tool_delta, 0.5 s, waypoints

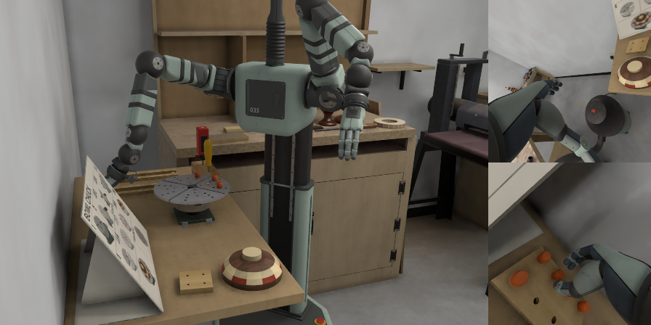R -445 603 1314, 0 100 1, -95 0 -33, 33, tips 13 17 104, 20 62 105, 6 62 105, -8 34 55. L 258 336 1089, 1 100 0, 28 0 96, 81, tips 13 31 88, 18 -110 90, 4 -111 90, -11 -111 88. Base. Camera 654, 0 32 95, 100 -1 0

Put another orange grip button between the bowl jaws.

R500499517501501500501t500499500i501501500m500500500r500500500 L500500500t500500500i500500500m500501500r500500500 B500500500
